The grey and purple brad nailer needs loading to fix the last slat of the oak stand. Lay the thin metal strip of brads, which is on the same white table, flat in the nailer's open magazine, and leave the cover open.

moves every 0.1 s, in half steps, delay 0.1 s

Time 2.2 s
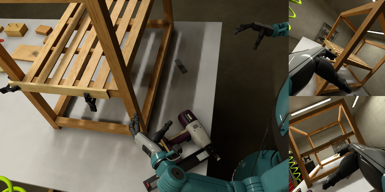C552 R586735505423521440437465569096t515488623i521606624m504606625e682702475 L477692374522520595596510476096t515512623i521394624m504394625e553720317

hold
Rm500498500
Ri498500500m500481499
Ri496500500m500456485
Ri495500500m501445462
Rm502460457
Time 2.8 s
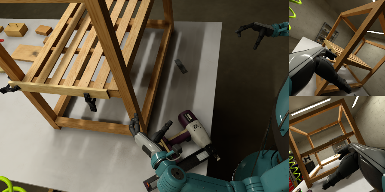C552 R586735505423521440437465569085t515488623i518605624m504572617e682702475 L477692374522520595596510476096t515512623i521394624m504394625e553720317

Ri498500500m502483469
Rm501496487
Rm500499493
Ri500499500
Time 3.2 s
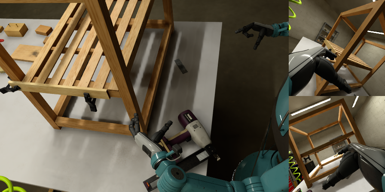C552 R586735505423521440437465569072t515488623i516605624m506544578e682702475 L477692374522520595596510476096t515512623i521394624m504394625e553720317

R492500504504498499500t500506501i500494501m500500497
R480500510511496498500t500511501i499489501
R462500516517494493500t500512501i499486498
R450498521524492492500t500511499i500486492
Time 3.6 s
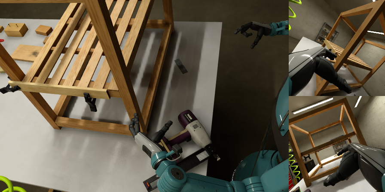C552 R583735506424525440435462566059t515496624i515596625m506544575e681702477 L477692374522520595596510476096t515512623i521394624m504394625e553720317

R443498524529490491500t500510493i501487485
R437498528531490490500t500512485i501489485
R432498529533490491500t500511484i500497492
R430498530534490489500t500505491i500497497
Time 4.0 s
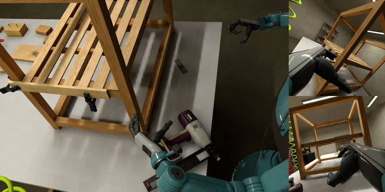C552 R571736511431542442428454552034t516512614i516578609m506544575e674701488 L477692374522520595596510476096t515512623i521394624m504394625e553720317

R430496530534490489500i500501500
R430496530534490489500t500504500i501496499m500500499
R430498528533490491500t500502498i500499499m500499500
R430500528533490491500t500505498i500497499m500500499
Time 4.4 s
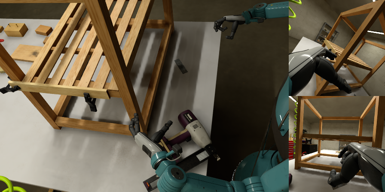C552 R556736518439561449421449534028t516516609i516576608m506544574e663697501 L477692374522520595596510476096t515512623i521394624m504394625e553720317

R431500526534490489500t501508497i501493498m500500497e435478545
R431498526534490489500t500500499i500499500m500501500
R431498526533490491500i499503501m500500501
R433500527533490491500i499505501
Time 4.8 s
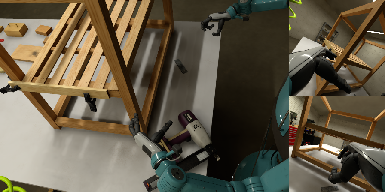C552 R541736524448576461415450515022t516521606i517572607m506544573e649692511 L477692374522520595596510476096t515512623i521394624m504394625e553720317

R436502526534490489500
R438502525536490489500
R441502523535490491500
R443504522533490491500
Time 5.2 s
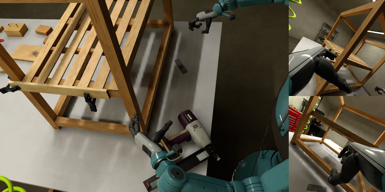C552 R528737530457588478411455496027t516518606i516576607m506544574e634687516 L477692374522520595596510476096t515512623i521394624m504394625e553720317

R444506520533490491500
R447506517533490491500
R450508516533490491500
R454508516534488489500
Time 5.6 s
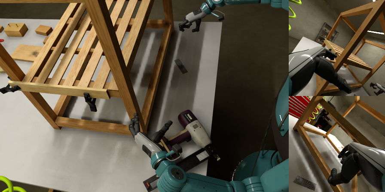C552 R517739535465593497409465479027t516518606i516576607m506544574e620688516 L477692374522520595596510476096t515512623i521394624m504394625e553720317

R459510513533490491500
R467510509531492492500
R476508506524492494500
R483506505517494495500
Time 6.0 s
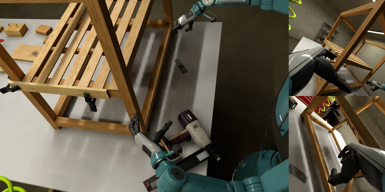C552 R510741538470595514409476467027t516518606i516576607m506544574e609689514 L477692374522520595596510476096t515512623i521394624m504394625e553720317

R490506503510496497500
R496504501505498498500
R498502499503500499500
hold
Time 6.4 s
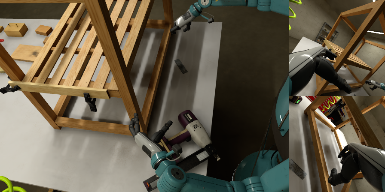C552 R507742539473594521409482462027t516518606i516576607m506544574e606689513 L477692374522520595596510476096t515512623i521394624m504394625e553720317

R500500500
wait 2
L500502500
R500508500e500510500 L500510500e499508496
R500522500e500522500 L500522500e500520489
R500538500e501534504 L498536499e498534487
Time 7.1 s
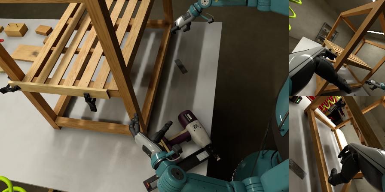C552 R508743540473594521409482462027t516518606i516576607m506544574e606689513 L477692374522520595596510476096t515512623i521394624m504394625e553720317

R499546502e501540504 L497546501e498544489
R499556502e499546504 L497554501e500548489
R498550499e499544504 L500550500e500546489
R501544498e500540506 L500544500e499544491
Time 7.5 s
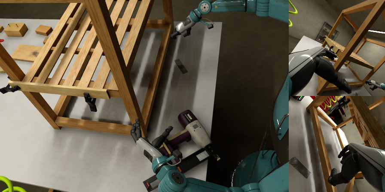C552 R507753540473594521409482462027t516518606i516576607m506544574e606698514 L477702374522520595596510476096t515512623i521394624m504394625e553729314

R500538500e502536507 L500538500501500498500e496542492
R500540500501500498500e502536507 L500538500e496544492
R500540500e501538509 L500540500e496546492
R500542500500500500500e503538510 L500542500e497546490
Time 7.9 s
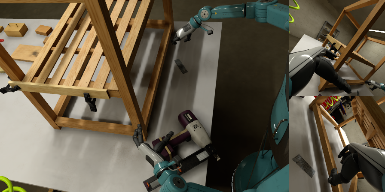C552 R507762539473594521409483462027t516518606i516576607m506544574e606706515 L477711374522520595597509476096t515512623i521394624m504394625e553738312

R500544500e502538507 L500544500e497546490
R500542500e502538507 L500542500e497544490
R500538500e502536507 L500540500e497544490
R499538502e504536508 L500538500e495544490
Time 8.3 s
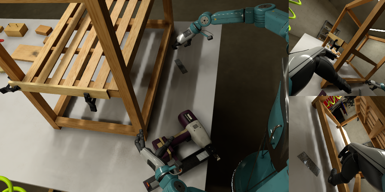C552 R507771539473594522409483462027t516518606i516576607m506544574e606714517 L477720374522520595597509476096t515512623i521394624m504394625e552748310

R500538500e503536510 L502538501e496544488
R500534500e505532510 L503532499499500502500e495542485
R500520500e507524511 L501522498e491534484
R500506500499500502500 Le494516487
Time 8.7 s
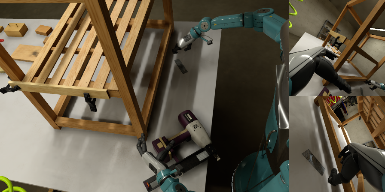C552 R507779540473594522409483462027t516518606i516576607m506544574e607721519 L477728374522520595597510476096t515512623i521394624m504394625e551757308

L502500501
hold
hold
hold
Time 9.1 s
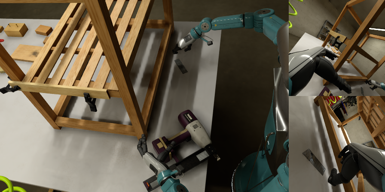C552 R508779540472594521409482462027t516518606i516576607m506544574e608723520 L477729374522521595596510476096t515512623i521394624m504394625e550759306

R499516491496500494500
R498530480491500488500
R494544475487500483500
R494550476486500480500
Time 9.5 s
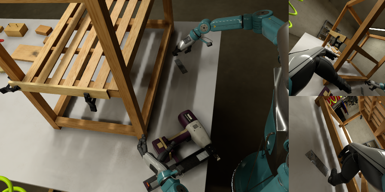C552 R507783538476595518409484463027t516518606i516576607m506544574e606724519 L477729374522520595596510476096t515512623i521394624m504394625e550759306

R494556481483500477500
R495556485482500474500
R494548492485500478500
R498540495489500483500
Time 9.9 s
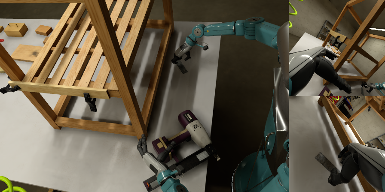C552 R507794533492600506407495464027t516518606i516576607m506544574e595730515 L477729374522520595596510476096t515512623i521394624m504394625e550759306

R501532498493500491500
R500526500
R499518502
R500514500
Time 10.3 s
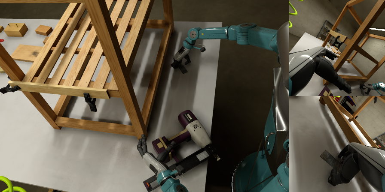C552 R507802532500600500407500464027t516518606i516576607m506544574e587732510 L477729374522520595596510476096t515512623i521394624m504394625e550759306

R500508500
hold
Ri500500501
Rt501499500
Rt501502500i500498501
Rt501504500i500496501
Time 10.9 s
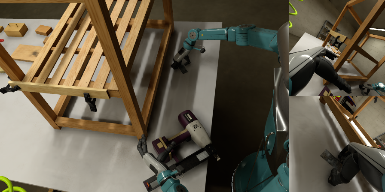C552 R506802532500600500407500464027t516518606i516576607m506544574e586733510 L477729374522520595596510476096t515512623i521394624m504394625e550759306

hold
Rt500504500i500495500
Ri500496500
Ri500496500
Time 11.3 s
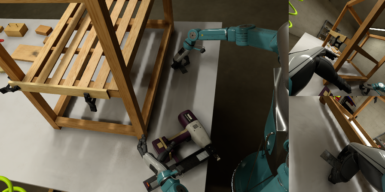C552 R506803532499600500407499464020t516522606i517571607m506544574e586733510 L477729374522520595596510476096t515512623i521394624m504394625e550759306

Ri500496501
R502506501t501503500i501496501
Rt501504500i501496501
Rt501502501i500498501
Rt500501500i500499500
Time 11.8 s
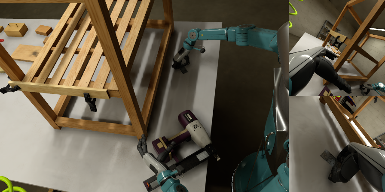C552 R506802532500600500407500464016t517524606i518567607m506544574e586733510 L477729374522520595596510476096t515512623i521394624m504394625e550759306

Rt500503499i500497499m500500497
Rt500505498i500495498
R502502501m500500497
R502494501t500506498i501493498m500500497
R502488501m500500497
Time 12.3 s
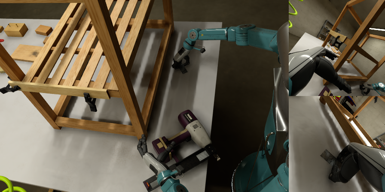C552 R507802532500600500407500464016t517525607i517567608m506544571e586733510 L477729374522520595596510476096t515512623i521394624m504394625e550759306

R500482500
R500480500m500500497
R498480499
R500482500m500500497
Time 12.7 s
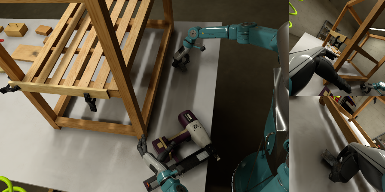C552 R507799532500600500407500464016t517525607i517567608m506544567e588731511 L477729374522520595596510476096t515512623i521394624m504394625e550759306

R500486500
R500492500m500500497
hold
hold
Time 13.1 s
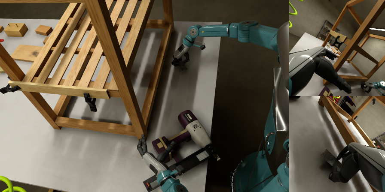C552 R507796532500600500407500464016t517525607i517567608m506544564e589730512 L477729374522520595596510476096t515512623i521394624m504394625e550759306

R501484490500492500500m500501499
R502468477502484501500
R501454462504478506500
R502450448507474509500
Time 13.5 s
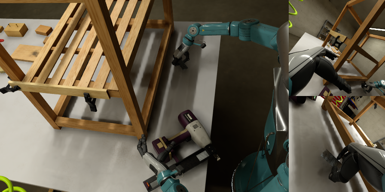C552 R507792529499600501410500457016t517525607i517567608m506545562e590729513 L477729374522520595596510476096t515512623i521394624m504394625e550759306

R504450434511470512500
R506452424512470515500
R506454413511470517500
R506458406508470518500
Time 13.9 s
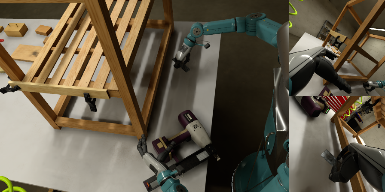C552 R507781515488599509421496439016t517525607i517567608m506545562e598725518 L477729374522520595596510476096t515512623i521394624m504394625e550759306

R507464403509470516500
R505468402507472515500
R504472399506472513500
R505476398503472510500
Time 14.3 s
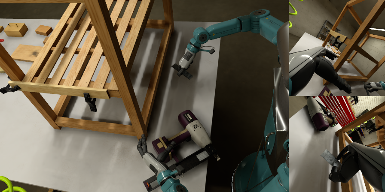C552 R508773494475596511437493423016t517525607i517567608m506545562e603723519 L477729374522520595596510476096t515512623i521394624m504394625e550759306

R503478397502474507500
R503480397499474502500
R503484397498474499500
R503488397499474497500
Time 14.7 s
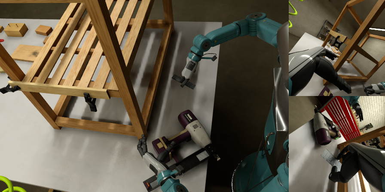C552 R508769472469595507453492412016t517525607i517567608m506545562e599725518 L477729374522520595596510476096t515512623i521394624m504394625e550759306

R503490397498476499500
R503492397496476499500
R503494397498474499500
R503496395498474499500
